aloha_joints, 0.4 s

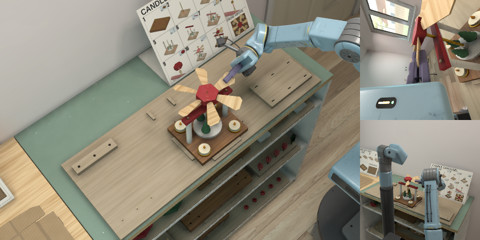R joints -36 36 -23 97 68 107 77, 528 377 221, -14 99 -8, 51 0 -86, 2. Torso joints 451. Base. Camera -96 1037 1400, 43 -33 -84, -66 -75 -5
[-0.633, 0.622, -0.399, 1.687, 1.188, 1.867, 1.343, 0.02, 0.451, 0.000, 0.000, 0.000]

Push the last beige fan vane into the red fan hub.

[-0.633, 0.622, -0.399, 1.686, 1.188, 1.867, 1.345, 0.29, 0.451, 0.000, 0.000, 0.000]
